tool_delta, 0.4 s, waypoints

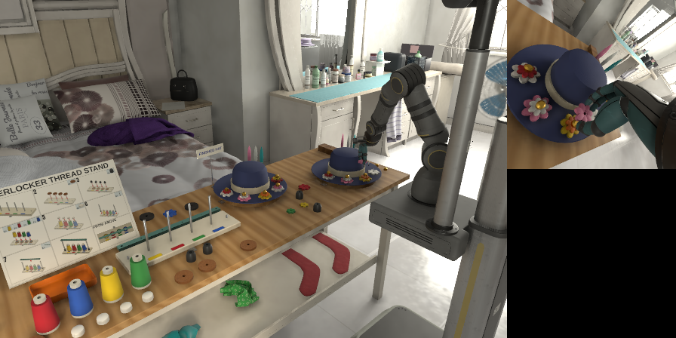R 470 656 1565, 0 100 -1, 5 1 100, 30, tips 13 16 104, 20 59 105, 5 58 105. Base. Camera 784, -1 40 92, 100 2 0

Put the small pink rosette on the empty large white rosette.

R432571509500499493485t501514497i499492498m500495498
